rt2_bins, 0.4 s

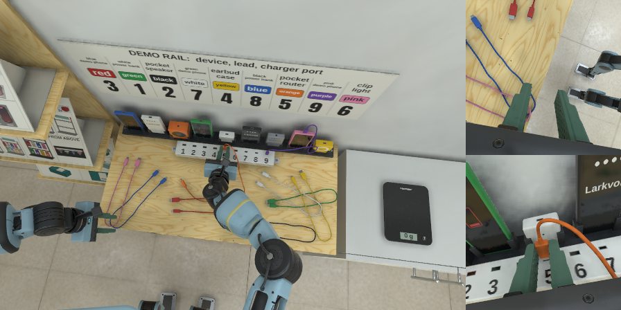R 731 -159 73, 90 -1 -44, 0 -100 1, 15. L 417 159 157, 6 -40 -91, -99 -14 0, 30. Base. Camera 388 -232 1123, 30 4 -95, 12 -99 0

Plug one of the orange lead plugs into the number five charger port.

0 133 128 124 128 128 128 255 128 128 128 128 128 128 184 128 128 128
